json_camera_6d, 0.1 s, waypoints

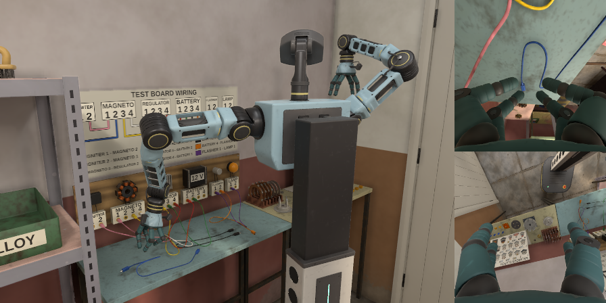R 541 -272 1507, 1 98 22, -93 9 -37, 112, tips 19 -66 131, 19 66 131, -19 66 131, -19 -66 131. L -306 360 1242, -20 98 -2, 74 14 -66, 29, tips 19 23 109, 19 -23 109, -19 -18 131, -19 18 131. Base. Camera 692, -1 -98 -22
{"right": {"position": [0.541, -0.272, 1.507], "rotation": [0.378, 0.197, -0.904, -0.926, 0.088, -0.368], "gripper": 0.112, "thumb": [0.019, -0.066, 0.131], "index": [0.019, 0.066, 0.131], "middle": [-0.019, 0.066, 0.131], "ring": [-0.019, -0.066, 0.131]}, "left": {"position": [-0.306, 0.360, 1.242], "rotation": [0.647, 0.150, 0.748, 0.735, 0.139, -0.663], "gripper": 0.029, "thumb": [0.019, 0.023, 0.109], "index": [0.019, -0.023, 0.109], "middle": [-0.019, -0.018, 0.131], "ring": [-0.019, 0.018, 0.131]}, "base": [0.000, 0.000, 0.000]}

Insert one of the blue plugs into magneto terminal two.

{"right": {"position": [0.541, -0.272, 1.506], "rotation": [0.378, 0.197, -0.905, -0.926, 0.088, -0.368], "gripper": 0.112, "thumb": [0.019, -0.066, 0.131], "index": [0.019, 0.066, 0.131], "middle": [-0.019, 0.066, 0.131], "ring": [-0.019, -0.066, 0.131]}, "left": {"position": [-0.344, 0.374, 1.228], "rotation": [0.616, 0.158, 0.772, 0.760, 0.138, -0.635], "gripper": 0.030, "thumb": [0.019, 0.023, 0.109], "index": [0.019, -0.024, 0.109], "middle": [-0.019, -0.018, 0.131], "ring": [-0.019, 0.018, 0.131]}, "base": [0.000, 0.000, 0.000]}
